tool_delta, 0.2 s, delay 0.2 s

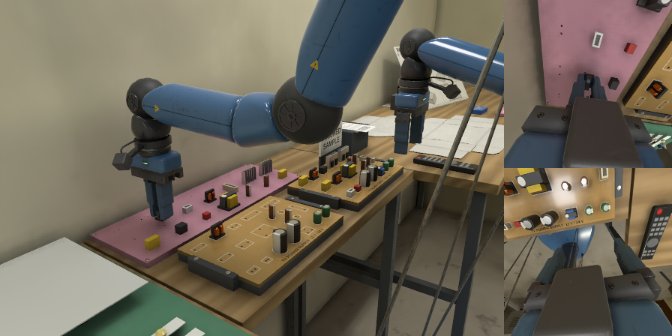R 364 288 951, 0 100 0, 61 0 79, 94. L -193 350 749, 0 100 0, 81 0 -58, 17. Camera 382, -1 34 94, 100 4 0

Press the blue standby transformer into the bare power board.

R500500500 L525558456500500418490
